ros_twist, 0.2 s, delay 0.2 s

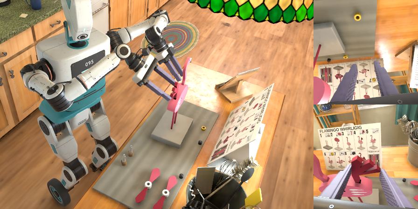R 588 81 323, 73 41 -55, 30 -91 -28, 67. L 454 334 199, 64 20 -74, -32 95 -2, 40. Base. Camera 1179 -774 1148, -46 60 -66, 74 67 9

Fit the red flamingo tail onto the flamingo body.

right_twist: {linear: {x: 0.000, y: 0.000, z: -0.026}, angular: {x: 0.00, y: 0.00, z: 0.00}}
right_gripper: {position: 0.057}
left_twist: {linear: {x: 0.000, y: 0.000, z: 0.000}, angular: {x: 0.00, y: 0.00, z: 0.00}}
left_gripper: {position: 0.040}
cmd_vel: {linear: {x: 0.000, y: 0.000}, angular: {z: 0.00}}
